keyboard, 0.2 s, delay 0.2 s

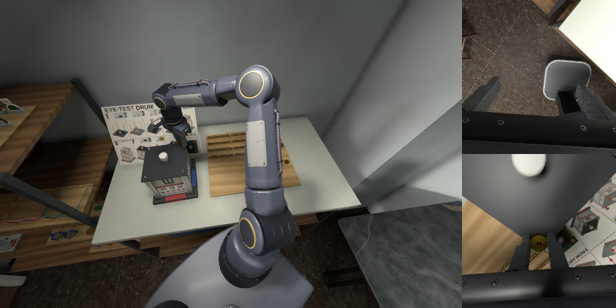R -211 558 498, -1 100 0, -82 -1 57, 23. L -547 429 36, 0 100 0, 74 0 67, 110. Base. Head -42 52. Camera 1603, 0 79 62, 100 0 0

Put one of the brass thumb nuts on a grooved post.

R> e23 x9
